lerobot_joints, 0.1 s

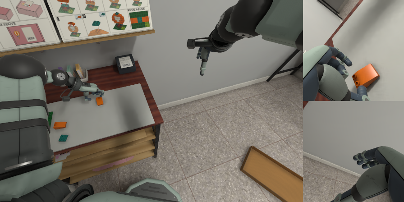R joints 154 14 41 96 46 -22 -11, 550 -115 1104, 0 0 -100, 100 0 0, 81, tips 13 -10 103, 18 89 104, 3 90 105, -11 90 102. L joints 115 24 -36 70 -70 -23 -51, 521 371 851, -1 -1 -100, -53 85 0, 29, tips 12 -11 91, 13 -68 92, 6 -36 62, -8 -34 55. Torso joints 673. Base. Camera 130 12 1398, 60 8 -79, 14 -99 0
{"right_j1.pos": 153.7, "right_j2.pos": 14.1, "right_j3.pos": 41.4, "right_j4.pos": 95.8, "right_j5.pos": 46.5, "right_j6.pos": -21.8, "right_j7.pos": -11.0, "right_grip.pos": 100, "right_thumb_x.pos": 12.5, "right_thumb_y.pos": -10.3, "right_thumb_z.pos": 103.3, "right_index_x.pos": 17.8, "right_index_y.pos": 89.0, "right_index_z.pos": 104.3, "right_middle_x.pos": 3.3, "right_middle_y.pos": 89.6, "right_middle_z.pos": 105.3, "right_ring_x.pos": -10.6, "right_ring_y.pos": 89.9, "right_ring_z.pos": 102.2, "left_j1.pos": 115.3, "left_j2.pos": 23.5, "left_j3.pos": -35.9, "left_j4.pos": 69.9, "left_j5.pos": -70.0, "left_j6.pos": -22.9, "left_j7.pos": -50.9, "left_grip.pos": 35, "left_thumb_x.pos": 12.5, "left_thumb_y.pos": -10.8, "left_thumb_z.pos": 90.9, "left_index_x.pos": 12.9, "left_index_y.pos": -67.5, "left_index_z.pos": 91.9, "left_middle_x.pos": 5.5, "left_middle_y.pos": -36.4, "left_middle_z.pos": 62.0, "left_ring_x.pos": -8.1, "left_ring_y.pos": -33.8, "left_ring_z.pos": 55.1, "t1.pos": 673.0, "forward.pos": 0.0, "left.pos": 0.0, "turn_left.pos": 0.0}

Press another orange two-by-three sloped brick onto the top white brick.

{"right_j1.pos": 153.6, "right_j2.pos": 14.0, "right_j3.pos": 41.5, "right_j4.pos": 95.8, "right_j5.pos": 46.5, "right_j6.pos": -21.8, "right_j7.pos": -11.0, "right_grip.pos": 100, "right_thumb_x.pos": 12.5, "right_thumb_y.pos": -10.3, "right_thumb_z.pos": 103.3, "right_index_x.pos": 17.8, "right_index_y.pos": 89.0, "right_index_z.pos": 104.3, "right_middle_x.pos": 3.3, "right_middle_y.pos": 89.6, "right_middle_z.pos": 105.3, "right_ring_x.pos": -10.6, "right_ring_y.pos": 89.9, "right_ring_z.pos": 102.2, "left_j1.pos": 123.1, "left_j2.pos": 21.2, "left_j3.pos": -43.3, "left_j4.pos": 85.2, "left_j5.pos": -66.3, "left_j6.pos": -15.4, "left_j7.pos": -50.8, "left_grip.pos": 35, "left_thumb_x.pos": 12.4, "left_thumb_y.pos": -10.9, "left_thumb_z.pos": 90.9, "left_index_x.pos": 12.5, "left_index_y.pos": -67.4, "left_index_z.pos": 91.9, "left_middle_x.pos": 5.5, "left_middle_y.pos": -36.4, "left_middle_z.pos": 62.1, "left_ring_x.pos": -8.1, "left_ring_y.pos": -33.6, "left_ring_z.pos": 54.9, "t1.pos": 672.9, "forward.pos": 0.0, "left.pos": 0.0, "turn_left.pos": 0.0}
